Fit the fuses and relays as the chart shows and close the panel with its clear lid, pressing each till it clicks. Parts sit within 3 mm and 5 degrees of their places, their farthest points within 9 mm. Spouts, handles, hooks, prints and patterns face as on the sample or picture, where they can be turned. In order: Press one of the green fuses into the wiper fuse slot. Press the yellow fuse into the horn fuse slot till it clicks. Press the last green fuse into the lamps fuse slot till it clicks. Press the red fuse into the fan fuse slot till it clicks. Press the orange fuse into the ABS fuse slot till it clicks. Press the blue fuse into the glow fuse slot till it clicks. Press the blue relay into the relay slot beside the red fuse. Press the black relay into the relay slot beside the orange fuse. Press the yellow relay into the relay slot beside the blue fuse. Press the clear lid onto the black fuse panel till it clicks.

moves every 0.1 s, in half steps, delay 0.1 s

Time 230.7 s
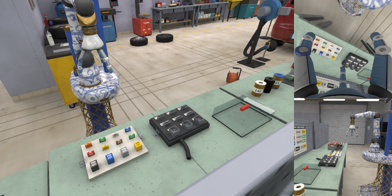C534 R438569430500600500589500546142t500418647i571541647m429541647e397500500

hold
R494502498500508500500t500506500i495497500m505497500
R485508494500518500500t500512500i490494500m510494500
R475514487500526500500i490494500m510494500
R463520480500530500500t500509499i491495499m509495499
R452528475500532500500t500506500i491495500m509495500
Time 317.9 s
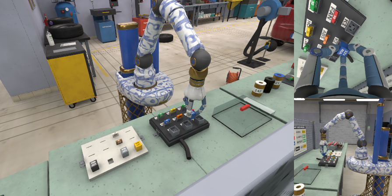C534 R549616399499600501547501412029t500480646i520512648m479513648e517510459

R538516517
R516510507
hold
hold
hold
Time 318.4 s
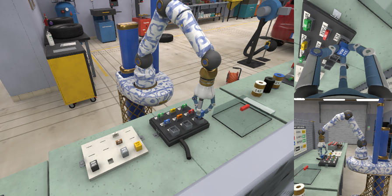C534 R559618404499600501547501412029t500480646i520512648m479513648e521511460

hold
hold
R501504503494498499500
R499510506490498498500
R499514506492498499500
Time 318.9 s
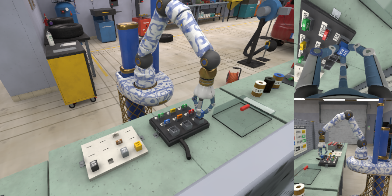C534 R560619404500600498548498412029t500480646i520512648m479513648e521511460

R499518502
R500522500e515506496
R500520500
R500512500
hold
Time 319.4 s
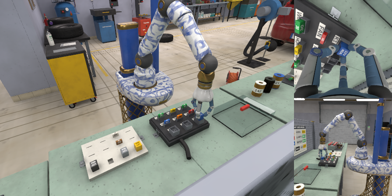C534 R560624405501600495549496413029t500481646i519513648m479513648e523512461

hold
R499506502t500503499i492494496m509494496
R499512502t500514494i478486488m522486488
R499518502t500523487i467480477m533480477
R498524504t500526484i464480473m536480473
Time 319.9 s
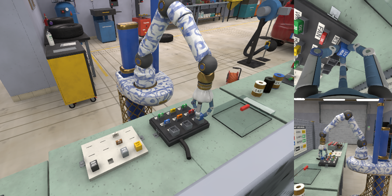C534 R560625404501600495548495413025t500482646i518511647m480511647e523512460

R497526503t500525485m536481474
R497530501i465480474m535480475
R499528502
hold
hold
R497512501t500513494i481489490m520489490
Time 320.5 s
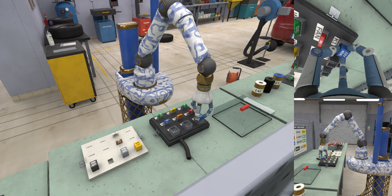C534 R560627405502600494548494413023t500483644i518510645m481510646e524512460

R497504501t500501500i499500500m501500500
R499502502t500499500i501500500m499500500
Rt500499500m499500500
Rt500498500i501500500m499500500
R500498500t500497500i501501500m499501500
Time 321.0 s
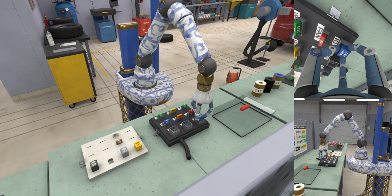C534 R559627405501600495548495413028t500481645i520511646m478512647e523512460

R501482498506502501500t500489500i508504500m493505499
R504464491511502500500t500489501i510505500m493506499
R514474469508500501500t500491501i507504500m495504500
R524494451t500495501
R521508463
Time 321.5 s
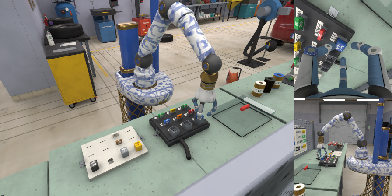C534 R561622402500600500548500412047t500470646i528516646m472516646e524513458

R506516487
R500524500
R500534500t500499501i500500501
R501534498
Rt500498503
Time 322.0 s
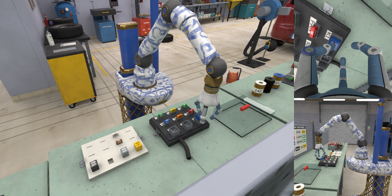C534 R563623398499600502548503412048t500470644i529516646m471517647e527517453

Rt500497504
Rt500496505
R502528496
R502516496t500495505
R500500496t500495505
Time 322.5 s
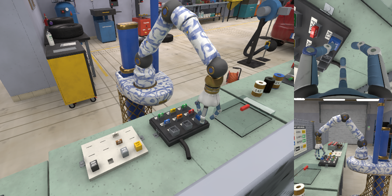C534 R563623398499600503548504412048t500470645i528516647m471517647e527517453

R493484495t500495504
R481472494
R453470482t500501499
R422478468t500503497
R404488460
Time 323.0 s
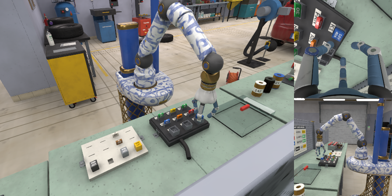C534 R556618394500600501548501412051t500465649i528516647m471517647e522514455

R402496459
R402500459
R400500458
R397500457
R400500458
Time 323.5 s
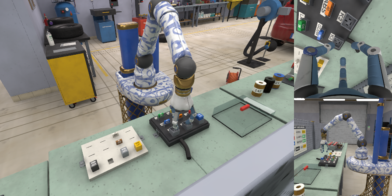C534 R528617382500600501548500412050t500467647i528516647m471517647e512512451

R401500461
R398500459
R398500458
R401500457
R400500458
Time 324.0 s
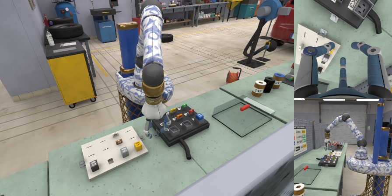C534 R500617371500600501548501412050t500467647i528516647m471517647e502515443

R398500458
R400500458e469530462
R402500459499502502500
R400500458
R398502458
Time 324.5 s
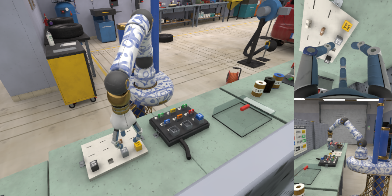C534 R472616359500600501547501412050t500467647i528516647m471517647e492523432

R398502458
R402508459
R413528464
R430546469
R460548482
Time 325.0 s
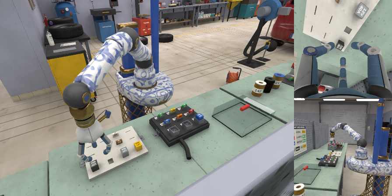C534 R446621348500600501547501412050t500467647i528516647m471517647e478537421

R484540493
R496520498
R500506500
hold
hold
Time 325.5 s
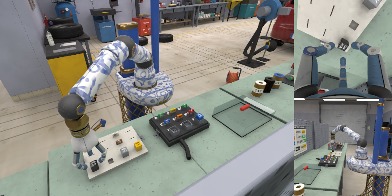C534 R442628346500600501547501412050t500467647i528516647m471517647e474544418

R502516501
R502532501498500499500
R500532500
R500524500
R502514501
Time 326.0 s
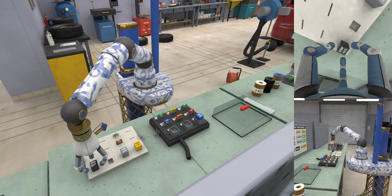C534 R442633346500600500547500412050t500467647i528516647m471517647e474545417

hold
R500500500
hold
Rt500504501i497498501m502498501
hold
Rt500504501
